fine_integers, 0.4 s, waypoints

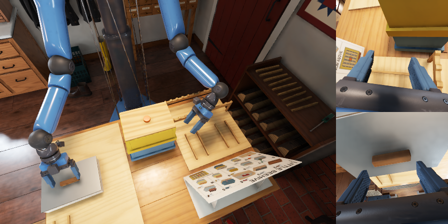R 638 -414 111, 50 0 -86, -1 100 -1, 94. L 606 198 177, 24 -67 -70, -94 3 -34, 70. Base. Camera 945 -75 921, -51 22 -83, 35 94 4
63798,-41413,11141,-144,26147,-34,9393,60554,19813,17653,17236,-20374,10440,7013,0,0,0

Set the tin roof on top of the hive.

63727,-41122,8118,-130,26216,33,9393,60547,19829,17664,17236,-20375,10440,7013,0,-15,-1
